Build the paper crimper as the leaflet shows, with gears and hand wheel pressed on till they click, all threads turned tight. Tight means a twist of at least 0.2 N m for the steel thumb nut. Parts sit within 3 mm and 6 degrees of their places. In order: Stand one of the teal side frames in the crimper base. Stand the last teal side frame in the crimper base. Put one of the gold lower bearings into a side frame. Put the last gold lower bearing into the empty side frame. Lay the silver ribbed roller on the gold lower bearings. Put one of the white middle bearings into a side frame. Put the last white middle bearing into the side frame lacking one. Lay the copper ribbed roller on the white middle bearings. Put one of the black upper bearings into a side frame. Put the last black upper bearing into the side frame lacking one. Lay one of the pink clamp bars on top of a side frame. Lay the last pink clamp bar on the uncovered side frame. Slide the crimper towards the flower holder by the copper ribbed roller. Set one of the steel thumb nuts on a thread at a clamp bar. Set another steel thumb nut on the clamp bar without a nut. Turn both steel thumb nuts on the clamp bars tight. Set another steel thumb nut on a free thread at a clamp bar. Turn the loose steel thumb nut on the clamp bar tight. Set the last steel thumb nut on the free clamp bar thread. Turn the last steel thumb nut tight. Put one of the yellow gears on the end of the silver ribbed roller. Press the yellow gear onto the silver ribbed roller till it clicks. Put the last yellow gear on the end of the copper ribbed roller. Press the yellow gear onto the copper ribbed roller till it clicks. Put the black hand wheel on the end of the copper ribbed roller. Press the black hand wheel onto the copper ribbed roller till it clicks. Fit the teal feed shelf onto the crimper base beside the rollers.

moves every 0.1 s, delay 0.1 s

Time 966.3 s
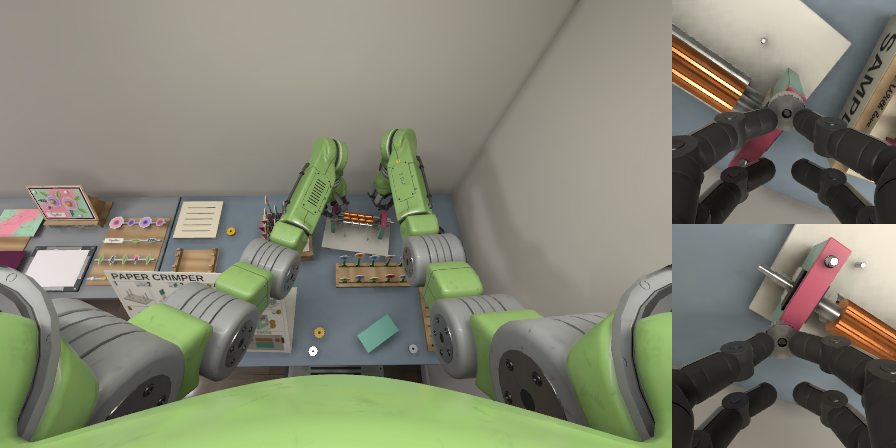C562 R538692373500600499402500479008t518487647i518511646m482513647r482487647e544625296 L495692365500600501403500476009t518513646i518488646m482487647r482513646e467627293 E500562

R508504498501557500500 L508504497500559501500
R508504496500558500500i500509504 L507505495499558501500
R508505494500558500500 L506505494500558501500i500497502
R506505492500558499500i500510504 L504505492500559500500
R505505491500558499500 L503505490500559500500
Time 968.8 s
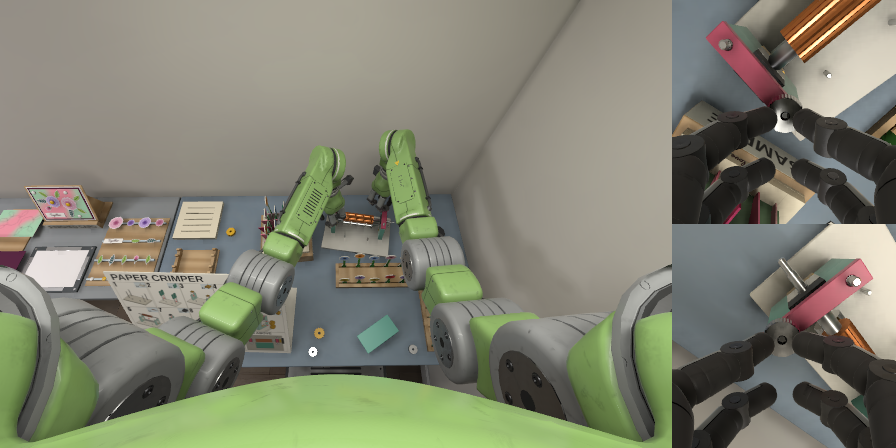C562 R535692371500600500427500431010t518487647i518513646m482513647r482487647e543625294 L492692357500600500565500424009t518513646i518487648m482487647r482513646e464625285 E500562

R498499498500491500500 L500500499500492500500
R497498496500477500500 L501500497500479500500i500497500
R497498494500461500500 L504499496500464500500i500502499
R497499491500448500500 L506500495500452500500i500503499
R498499490501441500500 L508499496500445500500i500503499
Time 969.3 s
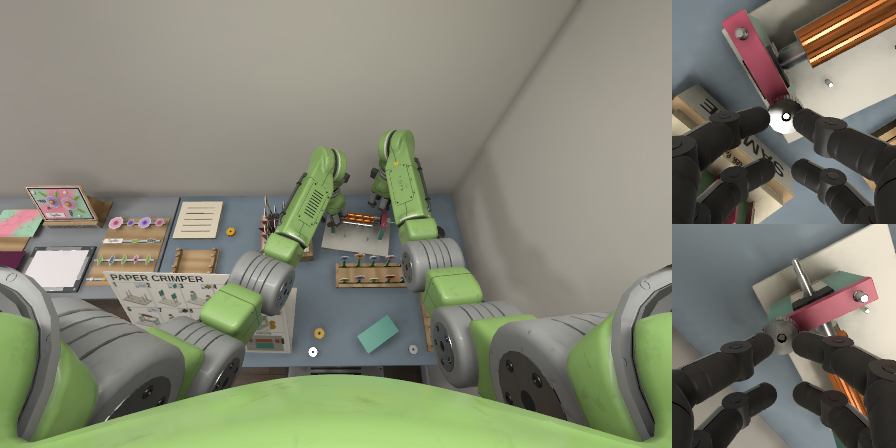C562 R534691369500600500452500412010t518487647i518513646m482513647r482487647e542625292 L493692356500600500584500445013t518513646i518484648m482487647r482513646e464626284 E500562

R500500489500439500500e500498492 L508499497500443500500
R502500490500439500500e501495493 L508499500500443500500
R503500491500439500500 L508500502500443500500i500501500
R505500492500439500500 L508500503500443500500
R507499493500439500500 L507499504500443500500
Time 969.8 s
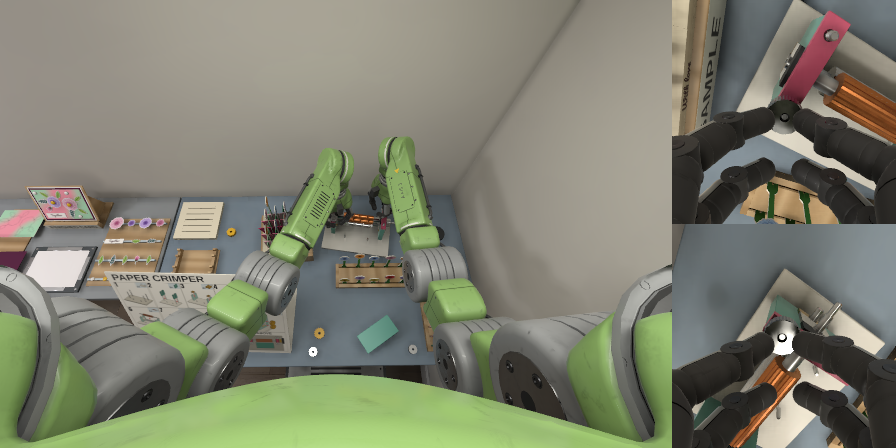C562 R535692365500600500565500424010t518487647i518513646m482513647r482487647e543625287 L498693356500600500585500552010t518513646i518486647m482487647r482513646e467627286 E500562

R508499494500439500500 L505499505500443500500
R508499496500439500500 L503499507501443500500
R507500499500447500500 L502499508501443500500
R506503500500459500500 L500499508500443500500
R503503499500483500500 L498499508500443500500i500502499
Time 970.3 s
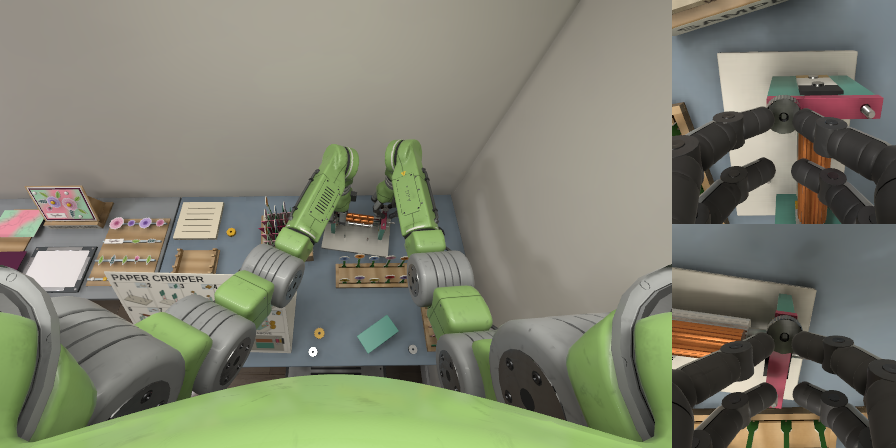C562 R539693363500600500599500517010t518487647i518513646m482513647r482487647e544623286 L500693360500600500498500600011t518513646i518486647m482487647r482513646e469626290 E500562

R498504499500510500500 L496499507500443500500
R494504499500534500500 L494499506500443500500
R491503498500549500500i500502502 L493499505500443500500
R491503499500556500500i500503502 L492500504500443500500
R491503500499558500500 L492500502500443500500
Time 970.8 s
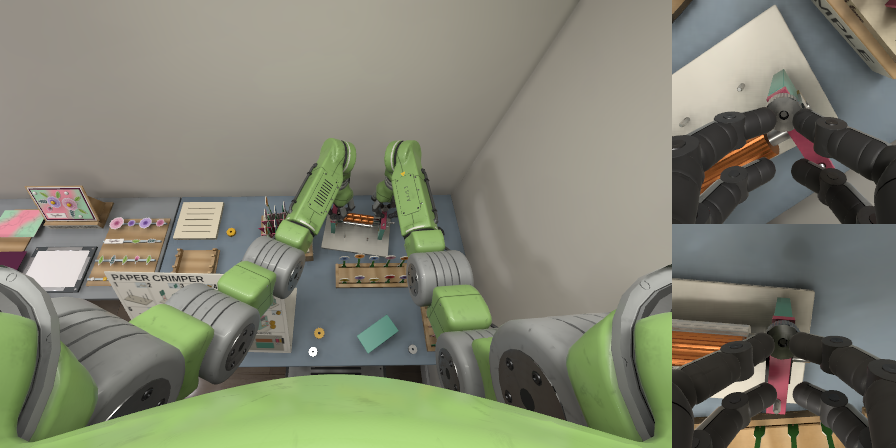C562 R537693364500600501597500476008t518487647i518511646m482513647r482487647e543625286 L498693364500600500413500549009t518513646i518487646m482487647r482513646e468626293 E500562

R491503502499558501500 L491499500500443500500
R492503503499558501500i500504502 L490500499500443500500
R494504504499558501500 L491500497500443500500
R495504505500558500500i500504503 L492499495500443500500
R497504505500557500500 L493500493500443500500
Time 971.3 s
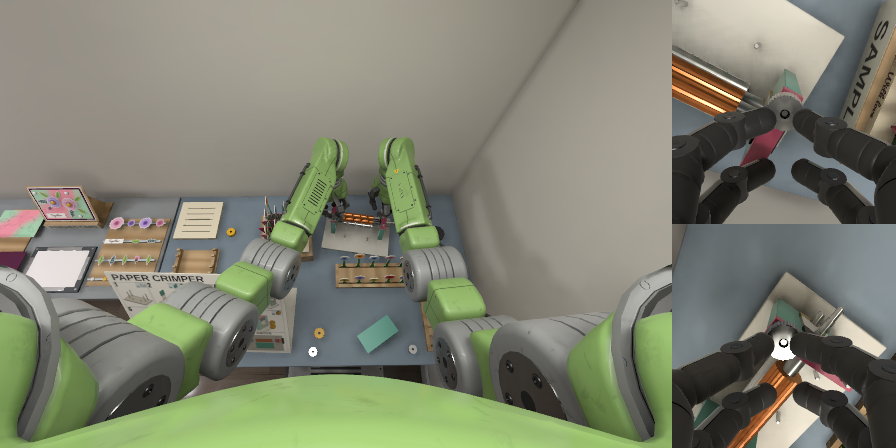C562 R534693367500600500529500404009t518487647i518512645m482513647r482487647e542626290 L493693364500600500414500449009t518513646i518487646m482487647r482513646e466628291 E500562

R499504506500557501500i500505503 L494500493500443500500
R501504506500558501500 L495501493500450500500
R502504506500558501500i500506503 L497502495500461500500
R504504505500558501500 L499504498500485500500
R505504504500558501500i500507503 L500505501500512500500
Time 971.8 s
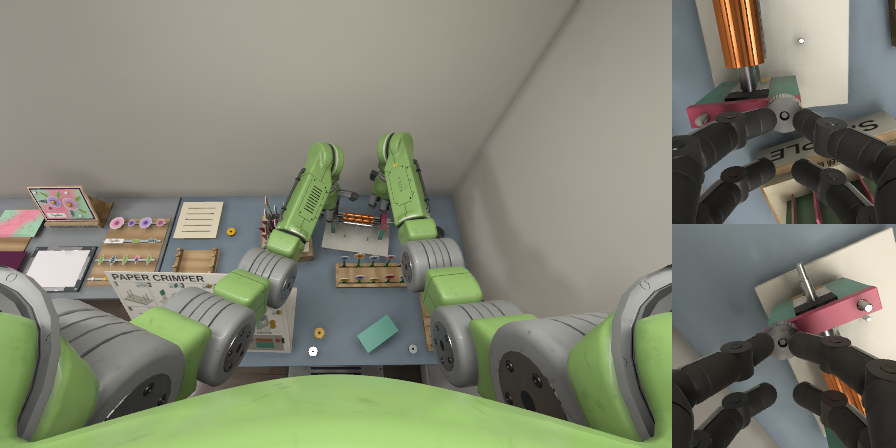C562 R535693371501600500441500419008t518487647i518511646m482513647r482487647e542625294 L491693361500600500478500402009t518513646i518488646m482487647r482513646e465631289 E500562

R506504503500558500500 L501505504500535500500i500498501
R507504501500558500500i500508504 L503504505499549501500
R508504500501558500500i500509504 L505504505500556501500i500497502
R508504498501558500500 L506504504500558501500t500500501i500497503
R508504496500558500500i500510504 L507504502500559501500i500496503
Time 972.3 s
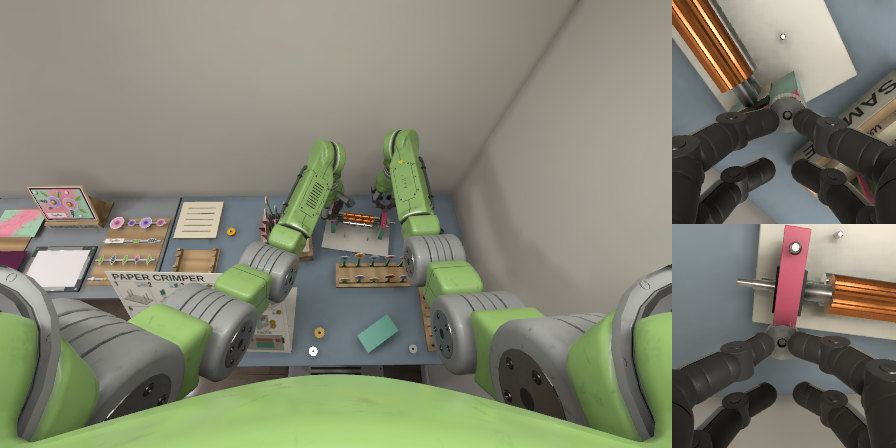C562 R539693373500600500402500520008t518487647i518511646m482513647r482487647e544627296 L493693364501600501421501439008t518513646i518489645m482487647r482513646e466628292 E500562

R507504494500558500500 L508505501500559501500t500501501i500496503
R506504493500558499500i500511504 L508505499500559501500i500495503
R505504492500557499500 L507505497500559501500
R504503492500551500500i500511504 L506505495500559500500
R502501493500540500500i500511504 L506506493500558500500i500495503
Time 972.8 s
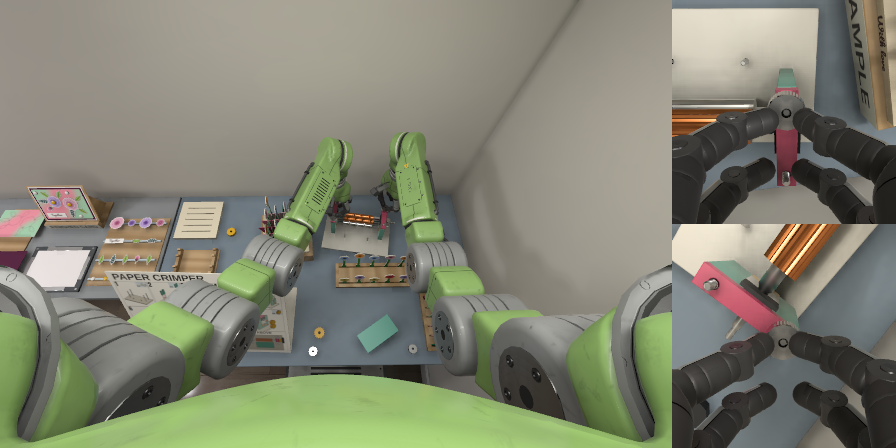C562 R542693370500600500457500590009t518487647i518511646m482513647r482487647e545629293 L497693365500600500404500528008t518513647i518488646m482487647r482513646e468626294 E500562

R501500496500516499500i500511504 L505506492500558501500i500495503
R500499501500490499500 L503506490500559501500
R498499505500468499500 L501506490500559500500
R496499507500453499500 L500506489500559500500
R494499506500445499500i500495498 L497506489501559500500
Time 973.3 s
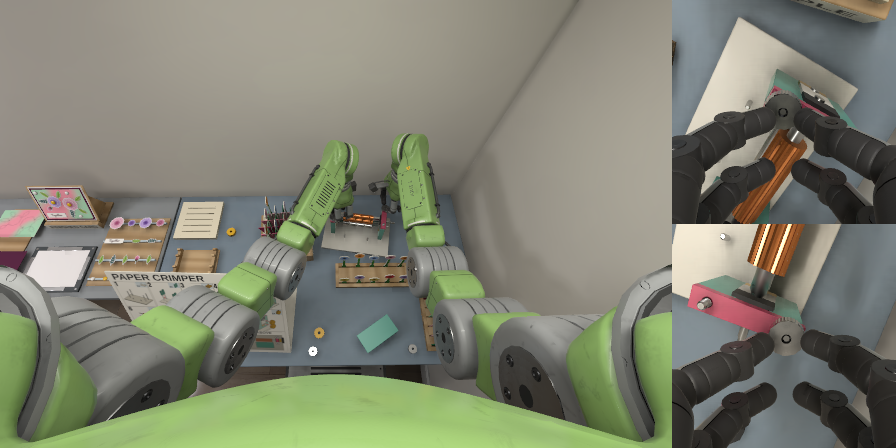C562 R542693370500600500458499591018t518487647i518521650m482513647r482487647e545629293 L500693362500600500486500599011t518513647i518486647m482487647r482513646e469626291 E500562

R493499506500443500500i500492497 L495507489501559500500
R491499504500444500500i500492497 L493507490500559500500i500497502
R491499503500444500500 L492507491500559500500
R491500501500443499500 L490507493500559499500i500497502
R490500500500443499500 L490506495500559499500
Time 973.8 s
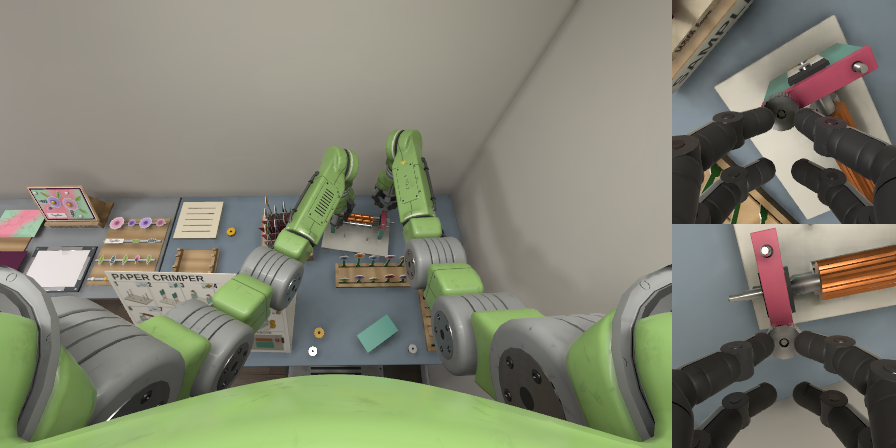C562 R539692373500600500401500511011t518487647i518514647m482513647r482487647e543626296 L499693357499600500579500562011t518513647i518486647m482487647r482513646e467627287 E500562

R490500498500444500500 L489506497499559500500i500497502
R492500497500444500500 L489506499499558500500
R493500495500443500500 L490506500499558500500
R494500493500443500500 L491506501500558500500
R496499492500444500500 L493504502499552500500t500499499i500494503
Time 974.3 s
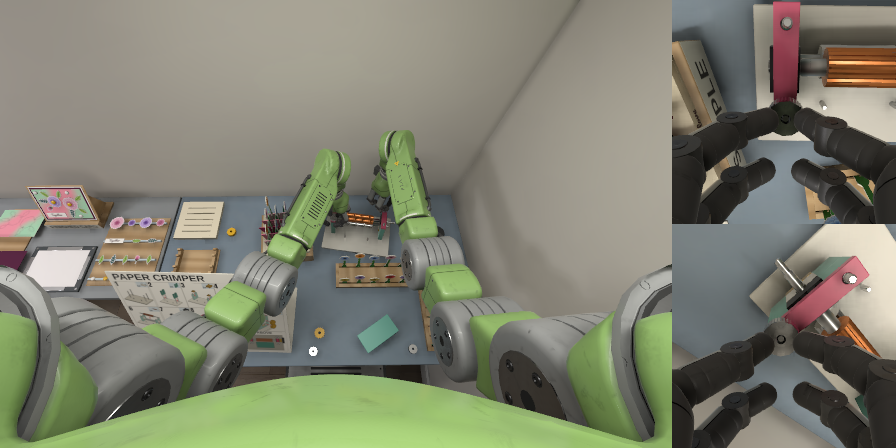C562 R535692371500600500432500427011t518487647i518514647m482513647r482487647e543626294 L495693357499600501596501474008t518513647i518489646m482487647r482513646e465627285 E500562

R498500491500444500500 L494502502499541500500
R500500491500444500500 L497501500499516500500i500493503
R501500491500443500500e501496493 L501499497499488500500
R503499491500443500500 L505499495499464500500i500492503
R504499491500444500500 L507499495500449500500
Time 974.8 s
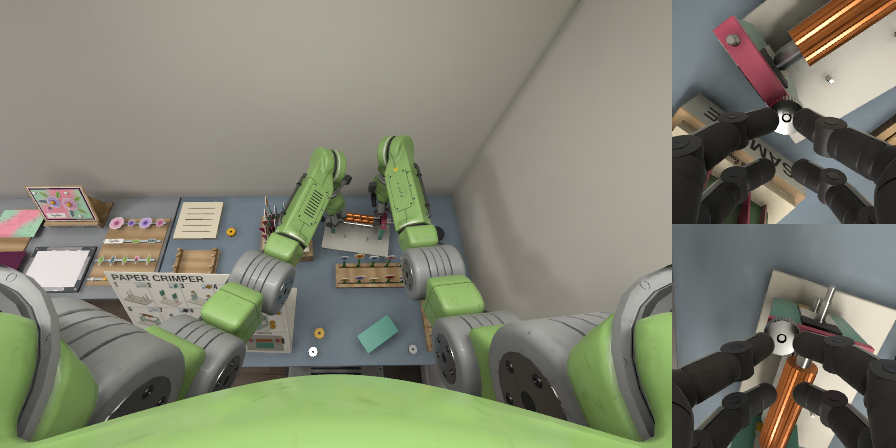C562 R534692366500600500528500404011t518487647i518514647m482513647r482487647e542626289 L493693357500600500575500434008t518512646i518488647m482487647r482513646e464626285 E500562

R505499492500444500500 L508499496500441500500i500499500
R506500494500443500500 L509499498500439500500i500504498
R507500496500443500500 L509499500500439500500
R508499498500444500500 L508499503500439500500
R508501498500451500500 L507500504500439500500
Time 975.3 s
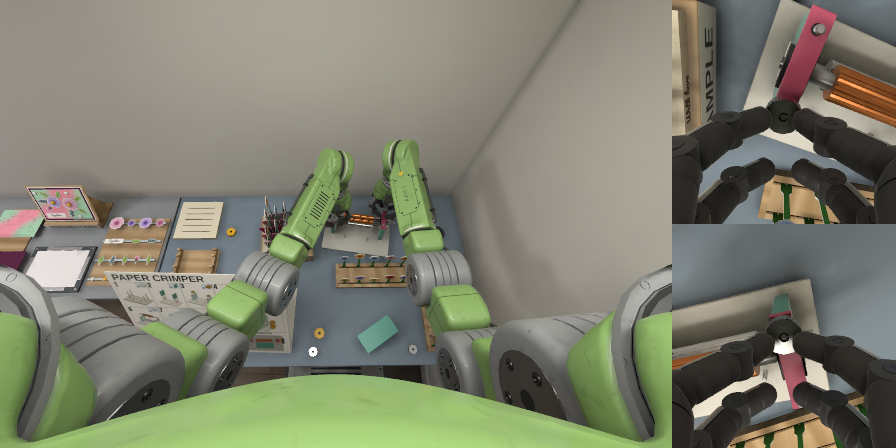C562 R538692363500600500599500485011t518487647i518514647m482513647r482487647e544624286 L497693356500600500591500541011t518512646i518486647m482487647r482513646e467627286 E500562

R506502499500462500500 L506500506501439500500i500501500
R502503499500486500500 L505499507501439500500
R497504499500513500500 L503499508500439500500
R493505499500537500500 L500499508500439500500i500502499
R490504499500553500500 L498500508500439500500
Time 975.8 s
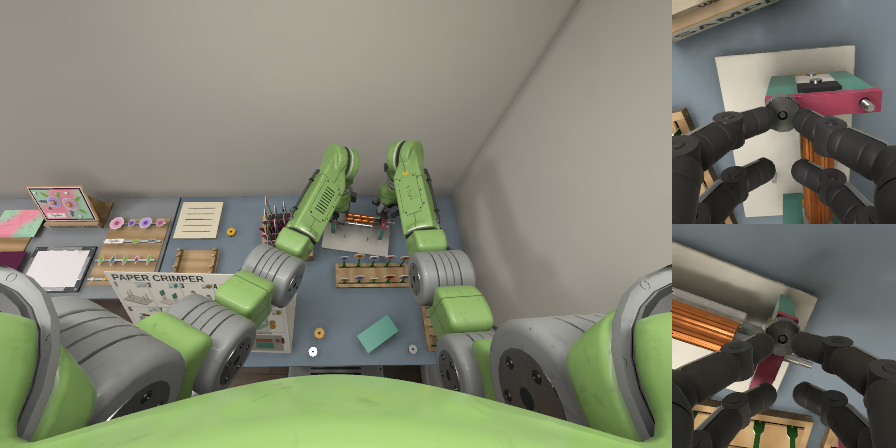C562 R539693364500600501599500512009t518487647i518512646m482513647r482487647e544624287 L500693360500600500503500600010t518512646i518486647m482487647r482513646e469627290 E500562

R490504499499560500500 L496500508500438500500
R490504501499562500500 L494500507500438500500
R491504503499563501500i500502502 L492499506501439500500
R492504504500563501500 L491499504501439500500
R494504505500562501500 L491499502500439500500
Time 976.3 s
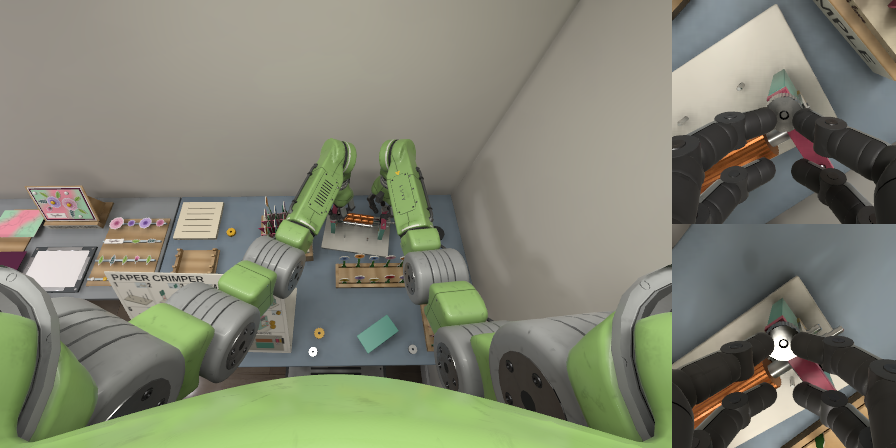C562 R535693366500600501557500418009t518487647i518512645m482513647r482487647e542626289 L497693364500600500412499547009t518512646i518487646m482487647r482513646e468626293 E500562

R496504507499562501500i500502503 L490500500500439500500
R498504507499562501500i500503503 L490500499500439500500
R500504507500562501500 L491500497500439499500
R501502506500555501500 L493500496500447499500
R502499504500544501500 L494500495500458500500
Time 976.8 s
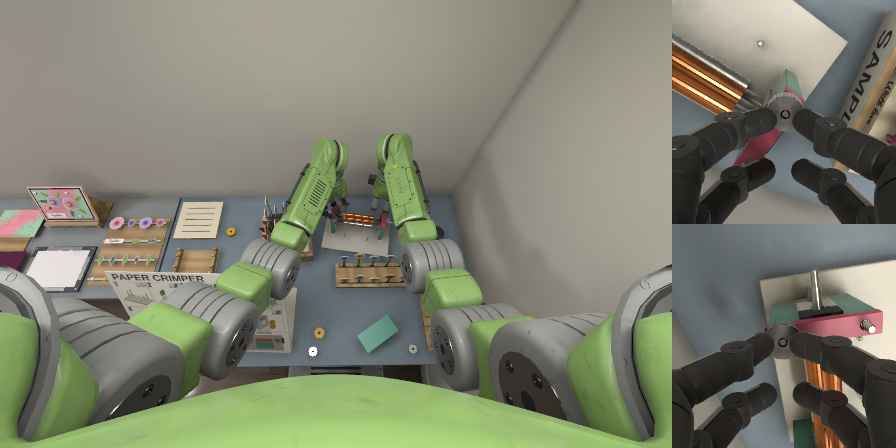C562 R535693370501600500462500407009t518487647i518512646m482513647r482487647e542625293 L493693364500600500413500450009t518512646i518487646m482487647r482513646e466628292 E500562

R501498503501527500500i500505503 L497500497500474500500
R500499500501512500500 L498500498500489500500
Ri500504501
R499500498
hold
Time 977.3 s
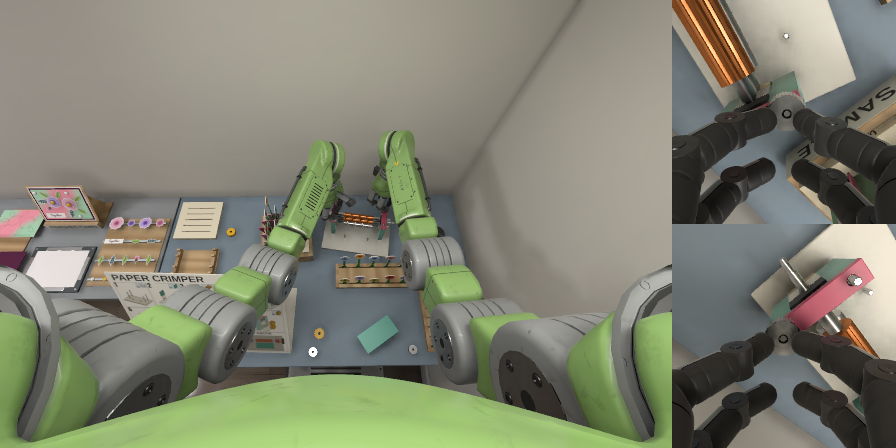C562 R535693371500600500427500431010t518487647i518513648m482513647r482487647e542625293 L492693363500600500441500419009t518513646i518487646m482487647r482513646e465630290 E500562

R499501498500493500500i500499499 L500499497500495500500
R498504497500484500500 L499498495500488500500
R498504498500494500500i500498499 L499498494500479500500
R500503500500514500500i500498499 L498498495500472500500
R503503501500534501500 L498500496500473500500
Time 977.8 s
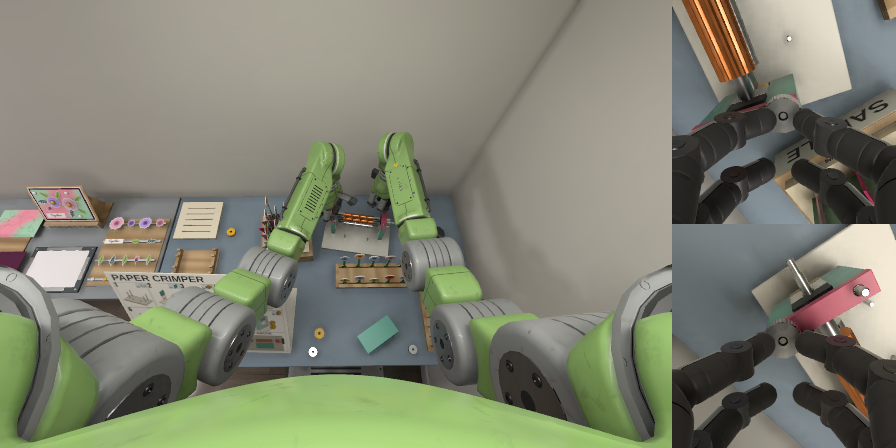C562 R535694371500600500433501426012t519487646i518515647m482513647r482487647e542625294 L492693361500600500460500408009t518513646i518487646m482487647r482513646e465631288 E500562

R506503502500547501500i500497499 L499503497500478500500
R508503501500554501500 L500504499500495500500
R508503499499556500500 L501504501500516500500
R508503497499556500500 L502504503500536500500i500499501
R508504496500556500500 L503504504500550500500
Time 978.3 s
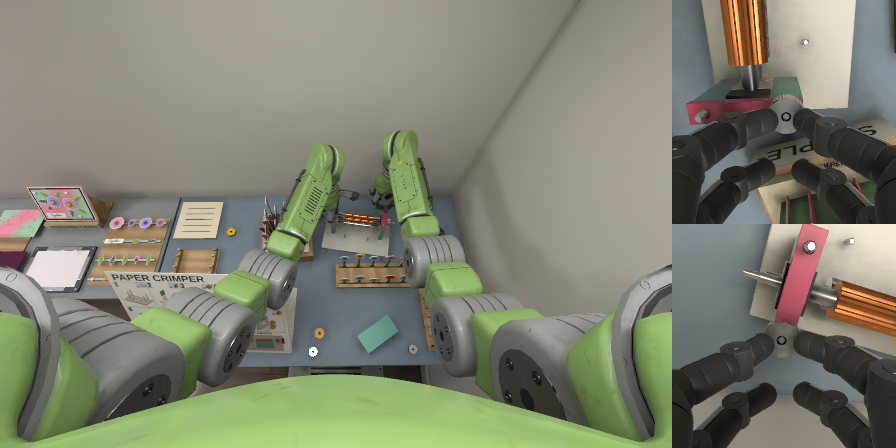C562 R538694373500600500400500504011t518487646i518513647m482513647r482487647e544626295 L492694362500600501467501405008t518513646i518489645m482487647r482513646e465630289 E500562

R508504494500556501500i500498499 L505503504499556501500i500497502
R507504492500556501500t501500501 L506503503499558501500
R506504491500556500500 L507504502500558501500
R504504490500556500500 L508504500500558500500i500496503
R502503490500549500500 L508503498500559500500
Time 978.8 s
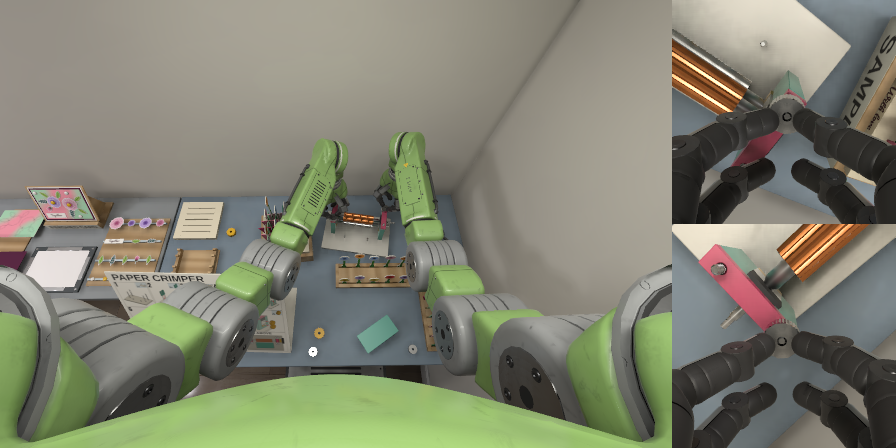C562 R542693371500600501449500586009t518488646i518513646m482513647r482487647e545629292 L495694364500600500403500476007t518513646i518489645m482487647r482513646e467627292 E500562

R501501492499539500500 L507504497500559501500i500495503
R499499496499516500500t501498501 L507504495500559501500i500494503
R499498500500489500500 L506504494500558500500i500493503
R498497503500466500500 L505504491500558500500
R496498505500452500500t500499500i500497499 L503504490501559500500i500493504
